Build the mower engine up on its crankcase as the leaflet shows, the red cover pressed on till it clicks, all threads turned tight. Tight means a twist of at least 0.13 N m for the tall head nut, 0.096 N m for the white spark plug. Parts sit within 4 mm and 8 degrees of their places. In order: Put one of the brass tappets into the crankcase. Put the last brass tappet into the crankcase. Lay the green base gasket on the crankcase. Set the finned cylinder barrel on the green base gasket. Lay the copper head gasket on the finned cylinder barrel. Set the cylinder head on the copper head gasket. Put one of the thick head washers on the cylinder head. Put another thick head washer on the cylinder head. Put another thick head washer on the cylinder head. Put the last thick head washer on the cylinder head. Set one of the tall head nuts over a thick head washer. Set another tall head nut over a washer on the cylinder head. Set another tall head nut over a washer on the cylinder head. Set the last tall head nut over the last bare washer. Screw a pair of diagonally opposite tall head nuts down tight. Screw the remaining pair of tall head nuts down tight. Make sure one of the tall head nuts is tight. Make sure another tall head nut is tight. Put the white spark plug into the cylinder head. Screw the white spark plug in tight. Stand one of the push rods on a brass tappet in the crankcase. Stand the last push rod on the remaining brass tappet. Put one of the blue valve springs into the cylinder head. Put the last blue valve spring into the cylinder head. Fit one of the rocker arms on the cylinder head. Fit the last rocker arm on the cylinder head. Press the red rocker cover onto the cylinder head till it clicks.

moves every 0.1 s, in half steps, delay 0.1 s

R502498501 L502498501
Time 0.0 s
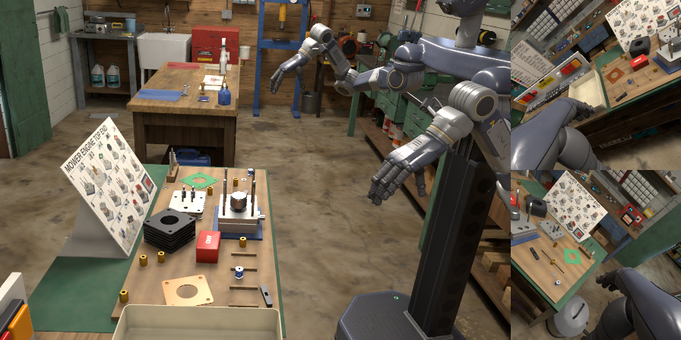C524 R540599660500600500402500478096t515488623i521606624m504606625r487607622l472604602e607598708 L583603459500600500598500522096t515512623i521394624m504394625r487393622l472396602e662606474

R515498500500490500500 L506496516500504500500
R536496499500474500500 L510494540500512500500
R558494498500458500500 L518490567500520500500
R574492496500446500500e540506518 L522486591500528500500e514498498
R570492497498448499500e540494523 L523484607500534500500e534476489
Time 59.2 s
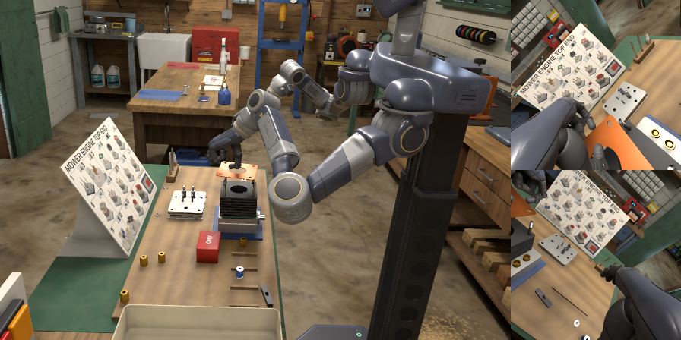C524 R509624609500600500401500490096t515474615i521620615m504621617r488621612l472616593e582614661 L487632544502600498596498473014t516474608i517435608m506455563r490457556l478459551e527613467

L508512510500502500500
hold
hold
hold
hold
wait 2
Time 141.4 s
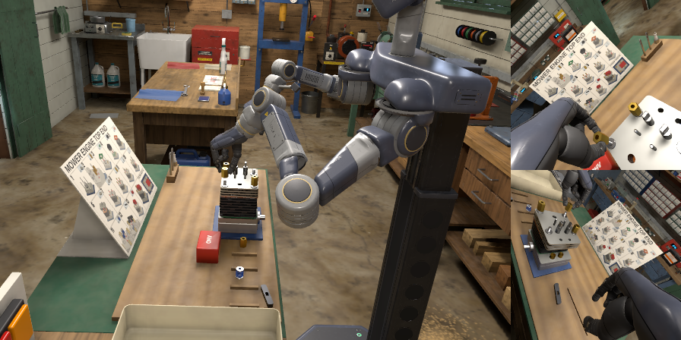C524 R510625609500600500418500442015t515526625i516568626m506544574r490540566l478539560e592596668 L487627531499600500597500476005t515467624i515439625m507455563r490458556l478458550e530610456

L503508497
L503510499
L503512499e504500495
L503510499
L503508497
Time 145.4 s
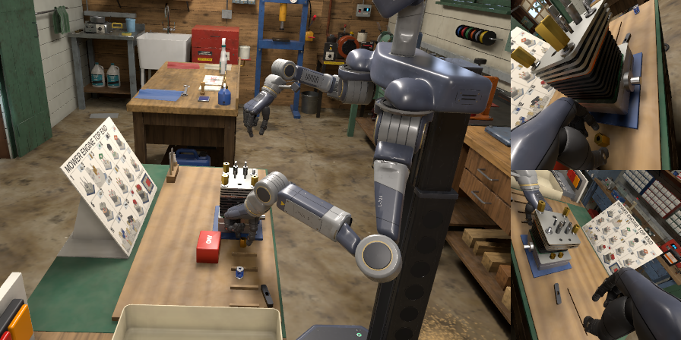C524 R510625609500600500418500442015t515526625i516568626m506544574r490540566l478539560e592596668 L502672514501600500565500424015t515474624i515432625m506456574r490460566l478461560e575635443

Lt500496500i500505500
Li500505500
Lt500497500i500505500
Lt500497500i500505500
Lt500496500i500505500
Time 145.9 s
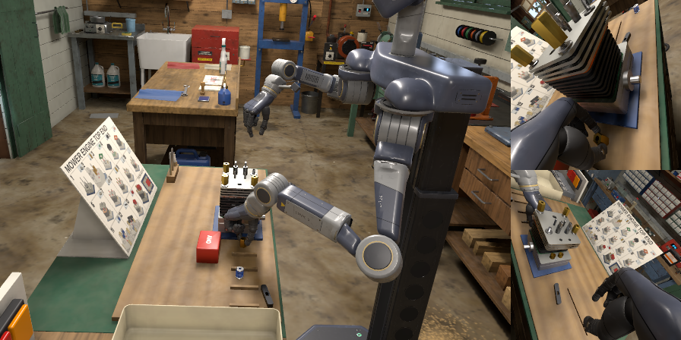C524 R510625609500600500418500442015t515526625i516568626m506544574r490540566l478539560e592596668 L502672514501600500565500424007t515470624i515438626m506456574r490460566l478461560e575635443

Lt500498500i500503499
Lt500493498i501508497m500500499r500500498l500499498
L503496499t501488496i502513495m500500497r500500497l501500497
L503474499t501486495i502513495r500500497l501499497
L501448498t501485495i502514495m500500497r500500497l501499497
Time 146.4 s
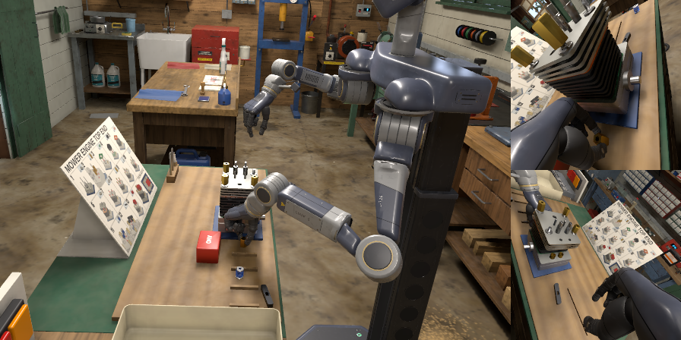C524 R510625609500600500418500442015t515526625i516568626m506544574r490540566l478539560e592596668 L502668514501600500566500424005t515468624i516441625m506456571r490460563l479460557e574634443

L502430501m500500497r500500497
L502420505500502500500m500500497r500500497l500500498
L503406512t502486496m500500497r500500497l500500498e443462485
L504392520500502500500e428450485
L505386527500504500500m500500497r500499497l500499498e418442491
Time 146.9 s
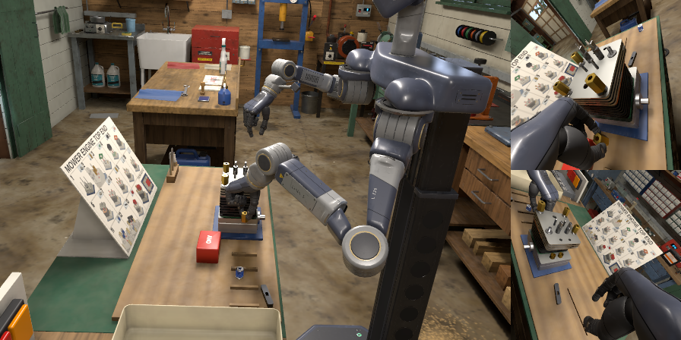C524 R510625609500600500418500442015t515526625i516568626m506544574r490540566l478539560e592596668 L503646517500600500565500424005t515468624i516441625m507456567r490460559l479460553e560625439

L507386532500504500500e413436502
L509388539500506500500m500500497l500499498e414430511
L509394548500508500500r500499499e412426524
L511420573500510500500e412432543
L515450597500512500500e418448564
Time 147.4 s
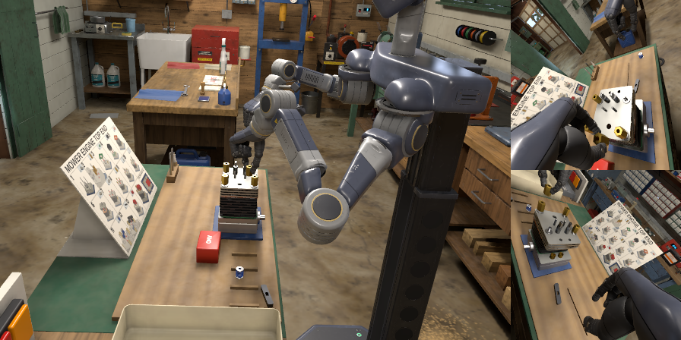C524 R510625609500600500418500442015t515526625i516568626m506544574r490540566l478539560e592596668 L505617530500600500559500419005t515468624i516441625m507456564r490458557l478459551e536606445

L517468602502512501500m500499499r499499499e431458570
L515480593502512501500e447470568
L510496564500510500500
L508510536
L505522513502502501500
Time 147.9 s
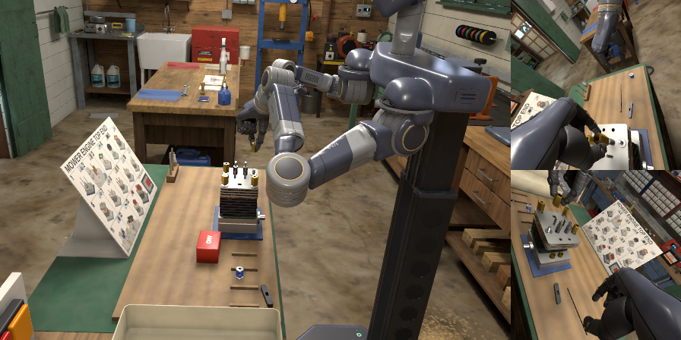C524 R510625610500600500418500442015t515526625i516568626m506544574r490540566l478539560e592596668 L508614552500600499551499414006t515468624i516441625m507455563r490458556l478458551e524599461

L504526502
L503526497
L503528497
L503528499
L501524498
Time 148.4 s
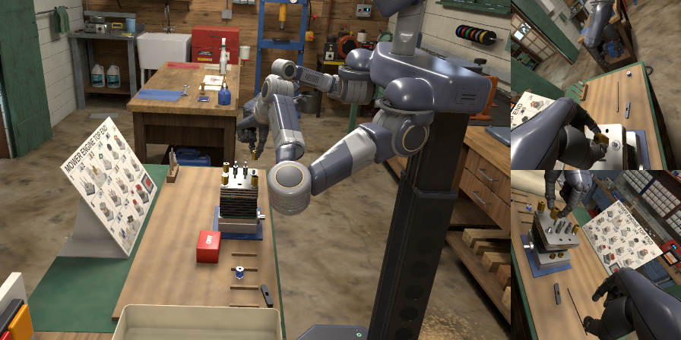C524 R510625609500600500418500442015t515526625i516568626m506544574r490540566l478539560e592596668 L508622553500600500551500414006t515468624i516441625m507455563r490458556l478458551e526605460

L502514496
L503504497
hold
hold
L501500498
L501504498
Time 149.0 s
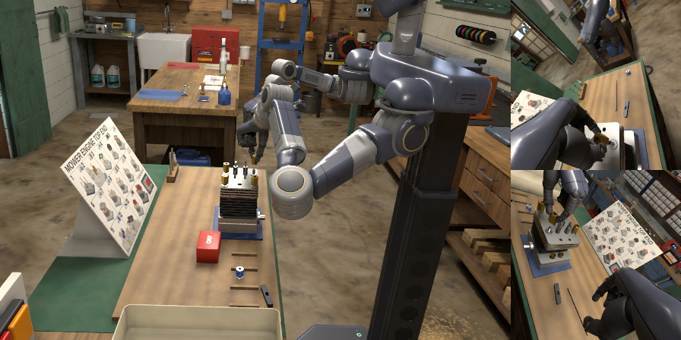C524 R510625610500600500418500442015t515526625i516568626m506544574r490540566l478539560e592596668 L508624553500600500551500414006t515468624i516441625m507455563r490458556l478458551e527606460

L501508498
L503510499
L503510499
L503510499
L503508497
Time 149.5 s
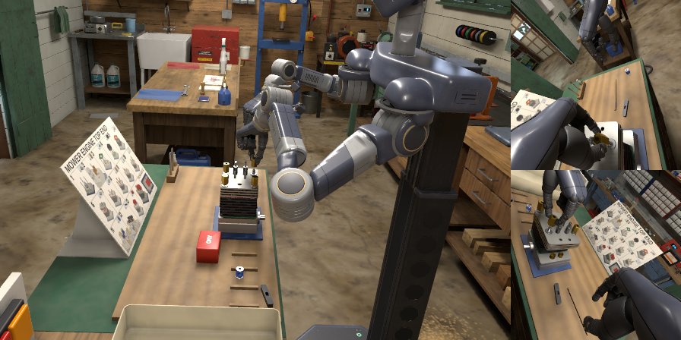C524 R510625610500600500418500442015t515526625i516568626m506544574r490540566l478539560e592596668 L508626553500600500551500414006t515468624i516441625m507455563r490458556l478458551e528608459

L503508497501500498500
L503510499
L501512498e502502495
L501510498
L503508499
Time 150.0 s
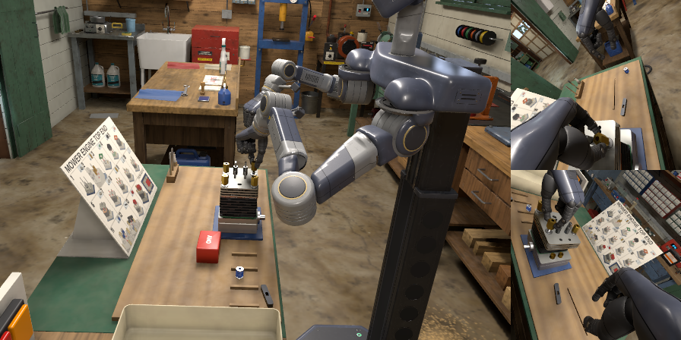C524 R510625610500600500418500442015t515526625i516568626m506544574r490540566l478539560e592596668 L508629553501600500551500414006t515468624i516441625m507455563r490458556l478458551e529609459

L503510497
L503508497
L503504499
hold
hold
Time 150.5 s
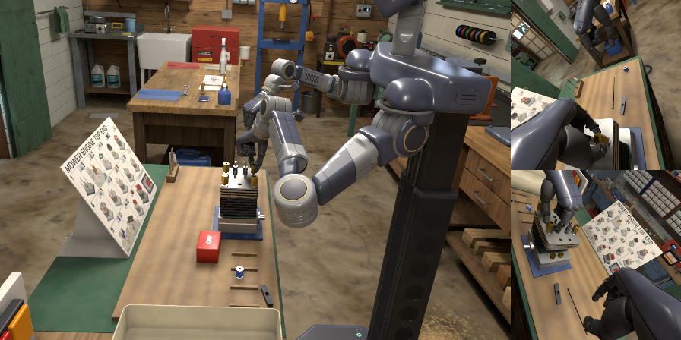C524 R510625609500600500418500442015t515526625i516568626m506544574r490540566l478539560e592596668 L508631553501600500551500414006t515468624i516441625m507455563r490458556l478458551e529610458

R497486483500490500500 Lt501491498i501508498
R490476465500476500500 L501500498t500498500i500502500
R477482439500458500500 Lt500501500i500499500
R469492418500442500500 L501496498t500502500i500498500
R466496405500434500500e374490473 L501474498t501503500i500497500
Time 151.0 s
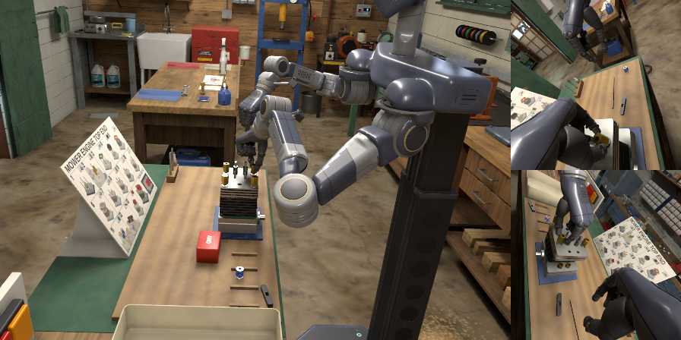C524 R505621597500600500440500420015t515526625i516568626m506544574r490540566l478539560e574594667 L508631553501600500551500414009t515471624i516439625m507455563r490458556l478458551e529610458

R465496403500432500500i499500500e372486462 L502450492502498501500t500503500i499496500
R465496403499432502500e375490447 L505450465502496501500m500500501r500500501
R467494404499432502500e379490434 L507462433500494500500t500501500i500497500m500499503r500502503l501502503
R468494402501432503500 L507474402500490500500i500498500m500501506r500502506l500502505
R469498404499434502500 L505486383500486500500m499502508r500501504l500501504
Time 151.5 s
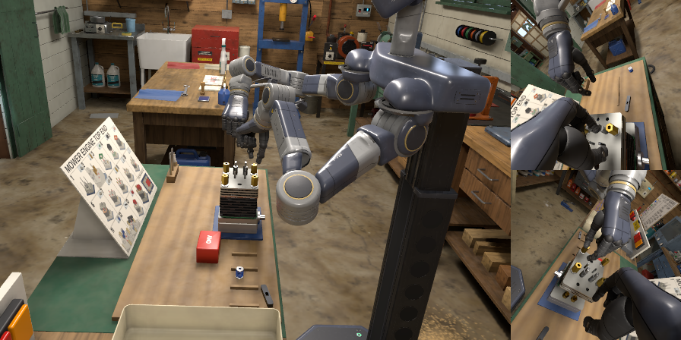C524 R493621568500600500508500400015t515526625i515568626m506544574r490540566l478539560e540591651 L508620536500600501557501418014t515473624i515433626m507455568r490460561l478460555e533607450

R469506409500438500500 L506494382498484499500i500499500r500500502e576516425
R471514419500444500500 L505498401498480499500m500500502r500500502l500500502
R482520443499460502500 L504506477498476499500m500500502
R492520470499478502500 L502516554498476499500m500500502r500500502
R496512494499490502500 L501522571497482501500m500500502r500500502l501500502
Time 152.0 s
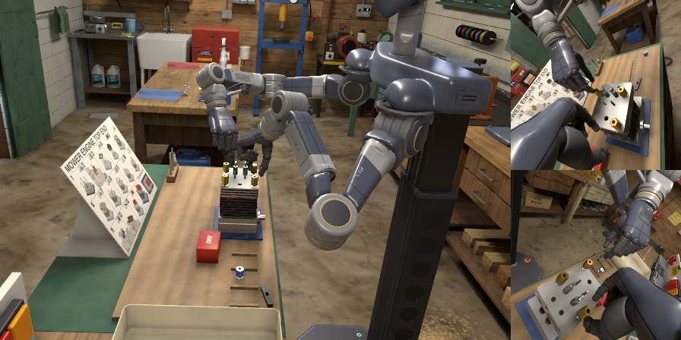C524 R487625552500600500545500411015t515526625i515568626m506544574r490540566l478539560e522590630 L508622528500600500572500431014t515474624i515432626m506457573r490460564l478460557e541609442

L501526547499490502500m500500502r500500502
L503518517r500500502
Ll500500501
L503498497500500500500
hold
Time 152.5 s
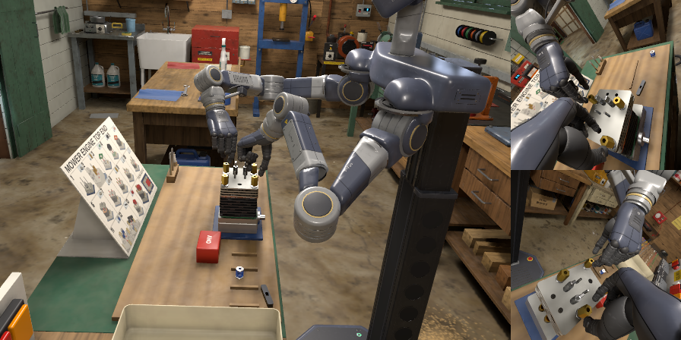C524 R487625552500600500545500411015t515526625i515568626m506544574r490540566l478539560e522591629 L508625531500600500574500433014t515474624i515432626m506457574r490460566l478461559e539611445

hold
hold
R502500501
hold
R502500501 L502500501
L501500503
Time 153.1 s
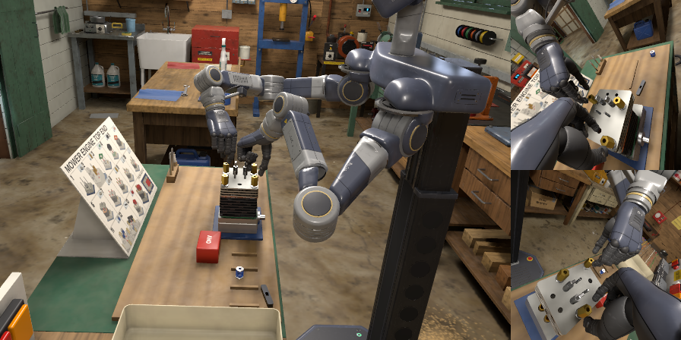C524 R487625552500600500545500411015t515526625i515568626m506544574r490540566l478539560e522591629 L508625531500600500574500433014t515474624i515432626m506457574r490460566l478461559e538611445

hold
hold
hold
R505510498 L504510500
R505522498e500504500 L505522498
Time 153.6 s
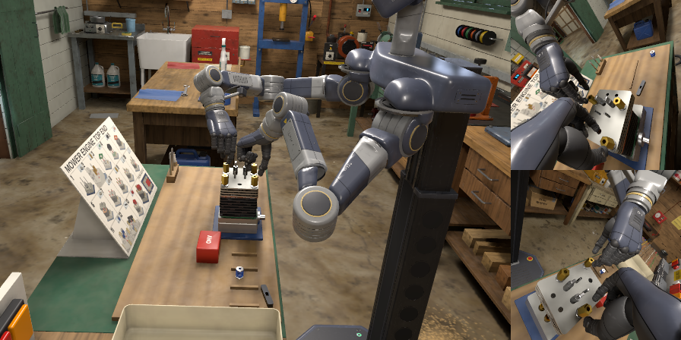C524 R487626552500600500545500411015t515526625i515568626m506544574r490540566l478539560e522591629 L508625532500600500574500433014t515474624i515432626m506457574r490460566l478461559e539611446

R503526499 L503526499e514514493
R503522499501494498500t500505500i501494500 L502522501500492500500t500496500i500505500
R503514499500458500500t500506500i501493500 L503514499500458500500t500495500i500506500
R502504501502426501500t500506500 L502504501500428500500t500495500i500506500
R503498499500448500500t500503499i500496499 L502500501499446502500t500499499i500503499
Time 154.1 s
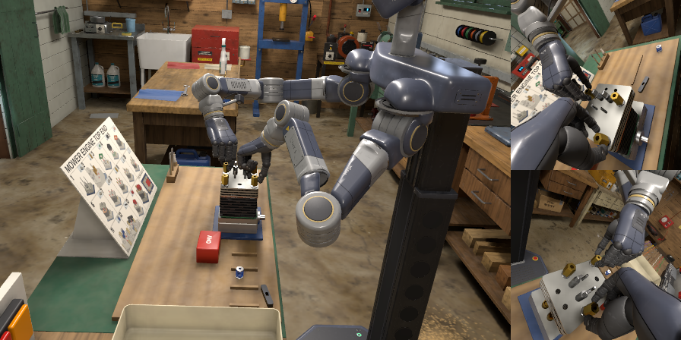C524 R487631552500600500563500423008t515530625i516563626m506544574r490540566l478539560e519591622 L508631532501600500587500450008t515470624i515436626m506457574r490460566l478461559e537614450

R503498499500492500500t500507498i501490497m500500499r500500499l501500499 L502498501499488502500t501493498i502509497m500500498r500500499l501500499
R504498502502544501500t500514495i502484494m500500497r500500497l501500497e516506538 L502498501500542500500t501485495i502515494m500500497r500500497l501500497
R504498502502584501500t501518494i503481493 L504498500500586500500t502481494i503518494m500500497
R504498502500600500500t502518494i503481493m500500497r500500497l501500497e547516585 L504498500500602500500i503516494m500500497r500500497l501500497
R502498501499604502500t504518494i503481493m500500497r500500497 L502498501502604501500i503518493m500500497r500500497
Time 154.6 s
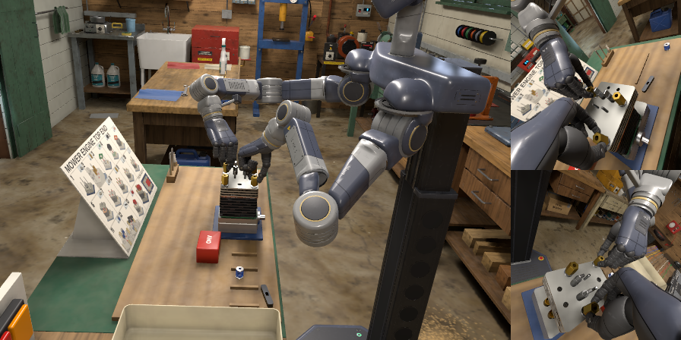C524 R487631552500600501540501408004t513533624i516560625m506544571r490540563l479539557e525593633 L508631532500600499570499429004t515467624i516439625m506457571r490460563l479461557e542613443

R502498501499600502500m500500497r500500497l500500498 L502498501502598501500m500500497l500500498
R501498503497596501500m500500497r500500497l500500498e537484554 L502498501502594501500m500500497r500500497l500500498
R501498503497590501500i503482493m500500497l500500498 L502498501500590500500
R504498502500586500500t504517495i503483494m500500497r500501497l500501498e512494517 L502498501500586500500t501483494m500500497r500499497l500499498
R504498502500582500500t503513496i502486495r500501498e502532492 L502498501502580501500t501486495i503514495
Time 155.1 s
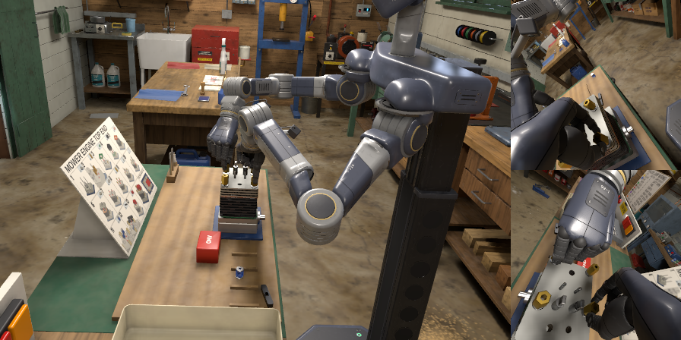C524 R487631552500600501446501416004t514533624i516560625m507544566r490540558l479539553e533591644 L508631531500600500479500402004t516467624i516440625m507456567r490460559l479460553e537609447

R502498501499554502500t501505499i501495499m500500501r500500501l501500500 L502498501502552501500t500495499i501505499m499500500r500500501l501500500
Rt500499500i500501500l500499501 Lt500501500i500499500m500500502l500501501
R504498502500474500500t500498500i500502500e501494503 L502498501498472499500t500502500i499498500
R504498500500434500500t500497500i499503500 L502498501498432499500t499502500i499497500
R503498499500414500500t500496500i500503500 L503500499500414500500t500502500e542514462
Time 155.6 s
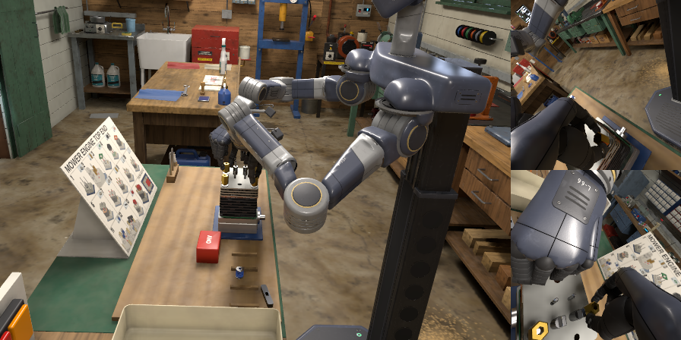C524 R487631552500600500440501420008t513531624i515564626m507544567r491540559l479539553e533594644 L508631532500600500473500404008t516470624i516438625m507456567r490460559l478461554e537610447

R503498499500410500500t500498500 L503500499502410501500
R503498499500408500500i500501499 L503498499500410500500
R502500501498404499500m500500502r500500501l501500502 L502498501500404500500e516532509
R500500500498398499500t502503500i500496500m500499507r500500507l500500506 L502500501500398500500t499497500i500503500m500500507r500500507l501500506
R500498500499396502500t502505500i500497500e450478418 L502498501500396500500r500500506
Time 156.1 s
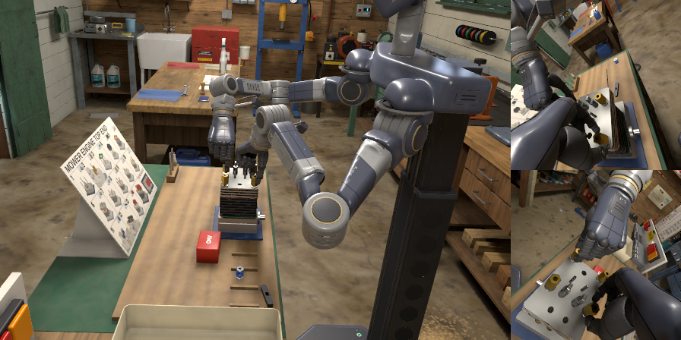C524 R487631552501600500534500406010t514529624i515565625m507543570r491540562l479539556e525596631 L508631532501600500565500424010t516471624i515436625m507457569r490460561l479461555e543615444

R503498499499398502500i500496500 L502498501499400502500t499499500i500501500r500500505
R503498499500432500500i500497499 L504498502499432502500t500497499i500503499r500500501
R503498499500480500500t500510497i502489497m500501498r499501498l501500498 L504500502500478500500t502489497i502511497m500500498r500500498l500500499
R502500501502534501500t500518494i503484494m500500497r500500497e511502529 L502500501498534499500t503481494i503518494m500500497r500500497l500500497
R504500502504578502500t500520493i503483494m500500497r500500497l501501497 L504500500498580499500t503480493i503518493m500500497r500500497
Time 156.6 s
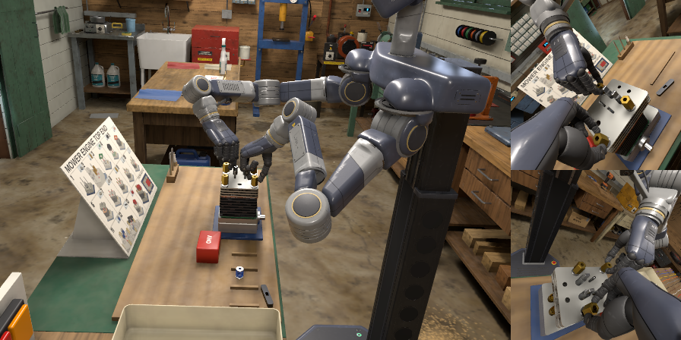C524 R487631552501600500571499430007t516531624i516562625m507544573r490541565l479539558e519593622 L508631532500600501592500460006t514469624i516440625m507456573r490460565l479461559e538615449

R502500501501600503500i502482494m500500497r500500497e544522582 L503500499500598500500t503480494m500500497r500500497l501500497
R500498500499604502500t501518494i502483494m500500497r500500497l501500498 L502500501500602500500t501482494m500500497r500500497
R500498500500600500500i502484494m500500497r500500497l500500498e543506564 L502498501500602500500m500500497r500500497l501499498
R499500502500598500500i503482494m500500497r500500497l500500498 L502500501502598501500i503518493m500500497r500500497l500500498
R499500502499594502500m500500497l500500498 L502500501502594501500
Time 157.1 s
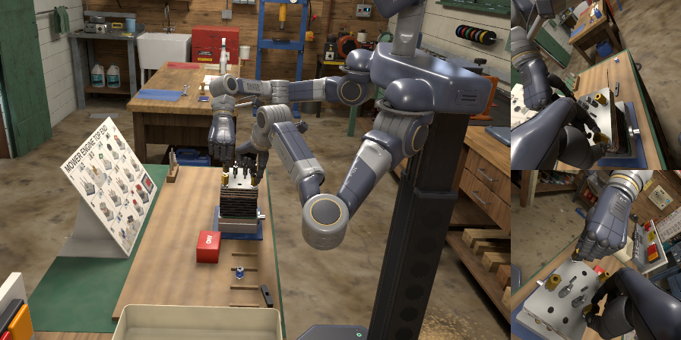C524 R487631552501600501478501402005t515532624i515561625m507544567r490540560l479540554e531595641 L508631532500600500515500401005t516468624i516440625m507456568r491460560l479460554e541612443

R501500503499590502500i503483494m500500497r500501497l500501498e516514514 L502498501500592500500t500482494m500500497r500499498l500500498
R501500503500584500500t501514495i502487495r500501498e505550485 L502498501500586500500t500486496i503513496
R501500503500556500500t501505499i501495499m500500501r500500501l500500501 L502498501500554500500t500495499i501505499m500500501r500500501l500499500
R501498503500522500500t501499500i500501500 L502498501500520500500t500501500i500499500l500500501
Rt501498500i500502500 Lt500502500i499498500
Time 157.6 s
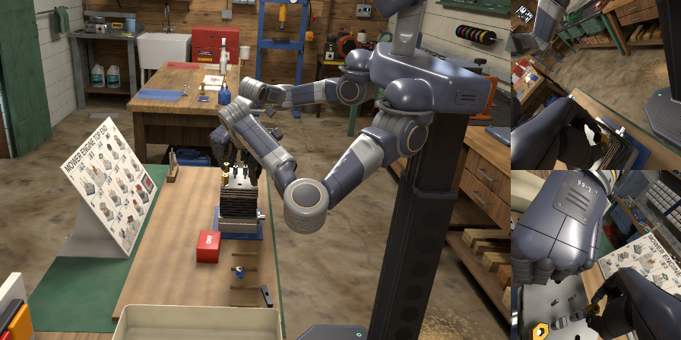C524 R487631552500600500427500431006t514532624i516562625m507544565r491541559l479540553e533601641 L508631532500600500457500410006t517468624i516439625m507456566r491460559l479460553e533608451

Rt500497500i499503500m500500501 L502500501t499503500i499497500
R502500501502500501500t500497500 Lt500502500
hold
R503500499500500500500m500500502r500500502l500500502 Lt499501500i500498500m500500502r500500502l500500502
Rt500499500i500501500m499500505l501498503 Lt499501500m500501504r500501503
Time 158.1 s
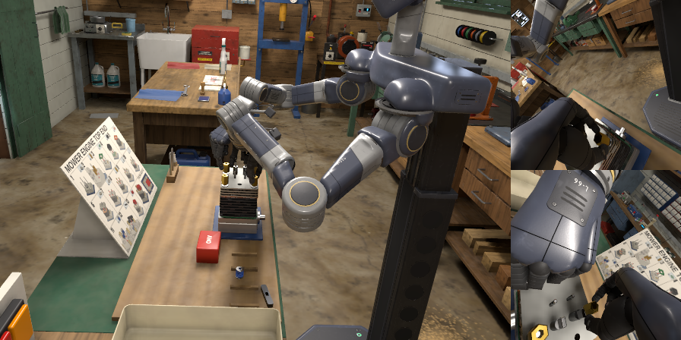C524 R487631552500600500427500432011t515528624i515565625m507544567r491540560l479540554e533601641 L508631532500600500456500410011t517472624i515436625m507456567r491460559l479460554e533608451

Rr500500502 Lt499501500i500498500r500500502
R503498499m500500505r500500502l500499502 Lm499501503r500500502l500500502
R503498497m500500502l500500502 L503498497m499500502r500500502
Rm500500502r499500502 Lm499500502l500500502
Rr499500502 L503500499m500499502r499500502l500500502
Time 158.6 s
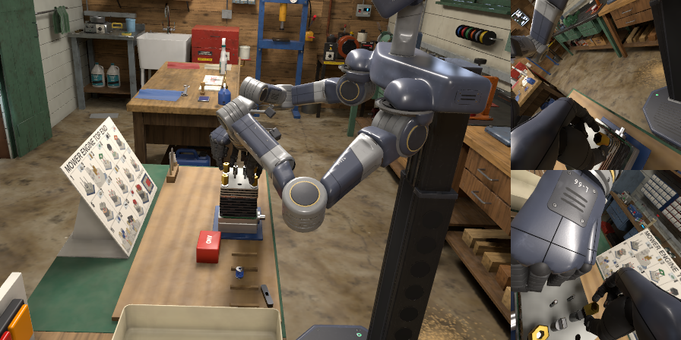C524 R487631552500600500427500432012t515527624i515567625m506543573r491540563l479538558e533601641 L508631531500600500456500410012t516473624i515433625m506457572r491461563l478460557e533608450

Rr500500502l500501501 Lr499499503l501501503
Rr500500502 Lr500500502l500500501
R502498501500480500500e502496505 L502498501500480500500r500499501l500500501
R502498501500442500500 L503498499500442500500
R502498501500416500500 L503500497500416500500
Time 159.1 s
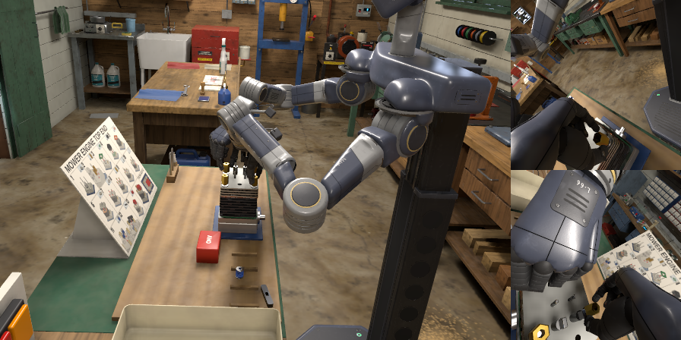C524 R487631552500600501436501423012t515527624i515567625m506543574r490540566l479539559e533600642 L508631532500600500468500405013t516473624i515433625m506456574r490460566l478461559e536610447

R503498499498408499500 L504500500500408500500
R503498499498406499500e474496466 L504498500500406500500
R500500500499402502500 L502498501502404501500e522526499
R500500500499398502500t501501500i500498500 L502500501500400500500t500499500i500501500e505534522
R503500499500394500500t500504500i500495500 L502498501500394500500t499496500i500505500
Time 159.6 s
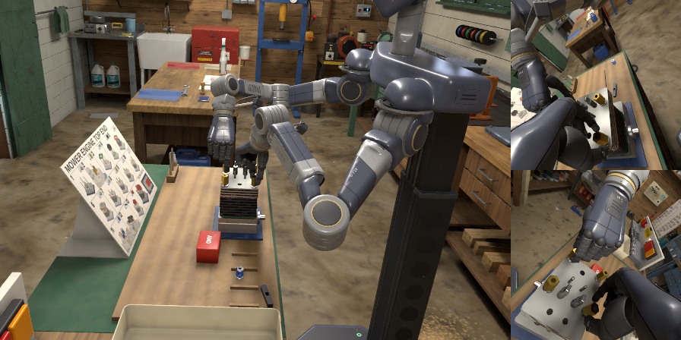C524 R487632552500600501520501402012t515527624i515567625m506543574r490540566l479539559e525599631 L509631531500600500554500416013t516473624i515433625m506456574r490460566l478461560e544617445

R503498499500394500500i500495500 L502498501499394502500
R503498499500426500500t500504500i500496500 L502498501499426502500t499496500i500505500
Rt501504499i501495498 Lt501497499i501505499
R504498502502528501500t501511497i502489496m500500497r500500497l500500498e509504524 L504500500498526499500t502489496i502511496m500500497r500500497l501500498
R504500502502576501500t501515495i502485494l501500497 L504502500498576499500t502481493i503517493
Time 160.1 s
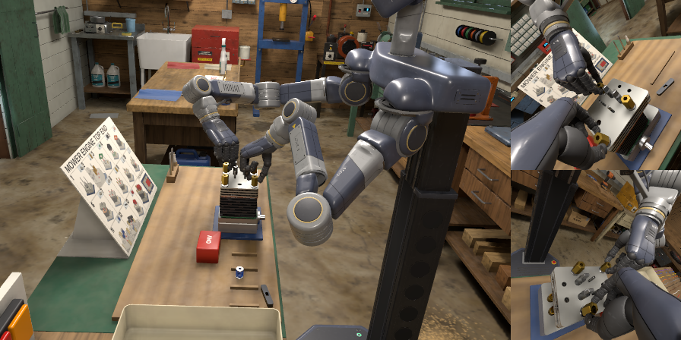C524 R487631552500600500567500426006t515531624i516560625m506543573r490540565l478539559e519595621 L508631531500600500590500456006t515468624i516438625m506456573r490460565l479461559e539618451

R504500502502598501500t502517494i502485494m500500497r500500497e545528580 L504500500500598500500i503518493m500500497r500500497l501500497
R504498502499604502500t503517494i503484494m500500497r500500497l501501498 L504498502500604500500m500500497r500500497
R504498502499602502500m500500497l501501498e546514567 L504498502500602500500t502484495m500500497r500500497l500500498
R504498502500598500500m500500497r500500497l500500498 L504498500502598501500m500500497r500500497l500500498
R504498500500596500500m500500497l500500498e527508532 L504498500503596499500m500500497r500500497l500500498
